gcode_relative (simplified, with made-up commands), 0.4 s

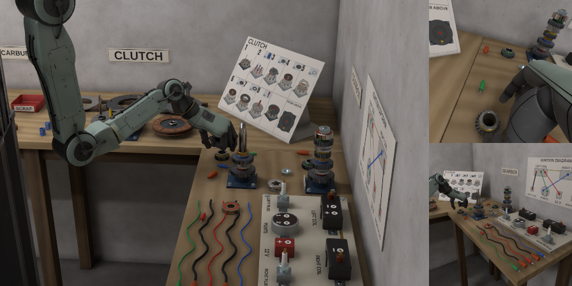R 542 233 932, 17 30 -94, 90 -44 2, 40, tips 20 15 149, 20 97 150, 8 53 90, -14 49 79. Base. Camera 312 -1552 1786, 11 90 -42, 99 -12 -1

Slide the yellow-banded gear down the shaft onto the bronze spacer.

G91 G1 X4.0 Y4.5 Z-17.2 A0.0 B0.0 C0.0 S28.2
M100 (thumb) 0.0 10.4 -1.0
M100 (index) 0.0 -9.4 -1.0
M100 (middle) 0.0 0.6 -3.1
M100 (ring) 0.0 0.0 -2.8
